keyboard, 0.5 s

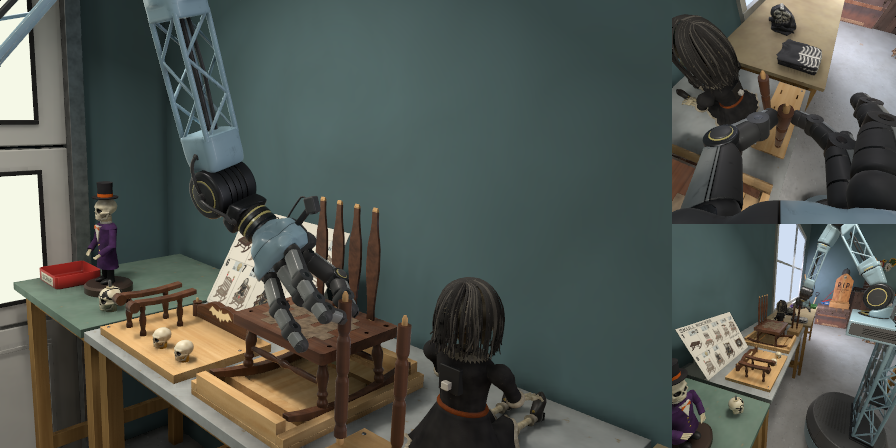R 19 320 890, 71 58 -40, -47 -3 -88, 13, tips 0 -18 175, 30 95 176, 0 17 177, -30 95 176. Camera 589, 1 21 98, 100 -4 0

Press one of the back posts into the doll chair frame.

> a5 r104 w18 x13
